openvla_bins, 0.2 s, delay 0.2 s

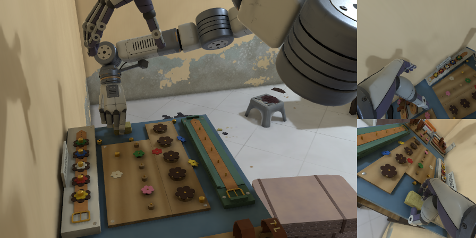R -171 31 1078, 1 87 49, 21 48 -85, 28, tips 16 17 107, 16 77 108, 7 44 74, -9 40 66, -22 39 59. L -90 -132 640, 1 88 48, 99 -8 12, 96, tips 15 12 123, 21 -106 124, 4 -106 125, -13 -107 122, -28 -104 102. Base. Camera 546, -1 -88 -48

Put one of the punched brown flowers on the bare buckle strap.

149 124 124 127 141 135 76 128 128 128 128 128 128 128 128 128 128 128 128 128 128 128 128 128 128 128 128 128 255 128 128 128 128 128 128 128 128 128 128 128 128 128 128 128 128 128 128
